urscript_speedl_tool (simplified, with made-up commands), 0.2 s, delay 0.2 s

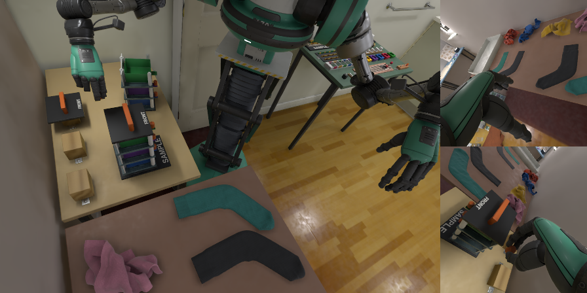R -281 530 539, -9 100 -4, 43 0 -90, 8, tips 15 35 124, 24 57 125, 6 59 125, -10 42 56, -22 42 51. L 505 424 301, 0 100 0, 33 0 95, 96, tips 15 12 123, 21 -106 124, 4 -106 126, -13 -107 122, -28 -104 102. Base. Camera 1599, 15 80 58, 98 -18 0

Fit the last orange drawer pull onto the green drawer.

right: speedl(in_tool([0.031, -0.028, -0.024, 0.00, 0.00, 0.00]), a=5)
right: rq_move(255)
right: set_thumb([0.000, 0.000, 0.000])
right: set_index([0.000, 0.000, 0.000])
right: set_middle([0.000, 0.000, 0.000])
right: set_ring([0.000, 0.000, 0.000])
right: set_little([0.000, 0.000, 0.000])
left: speedl(in_tool([0.000, 0.000, 0.000, 0.00, 0.00, 0.00]), a=5)
left: rq_move(0)
left: set_thumb([0.000, 0.000, 0.000])
left: set_index([0.000, 0.000, 0.000])
left: set_middle([0.000, 0.000, 0.000])
left: set_ring([0.000, 0.000, 0.000])
left: set_little([0.000, 0.000, 0.000])
set_base([0.000, 0.000, 0.00])
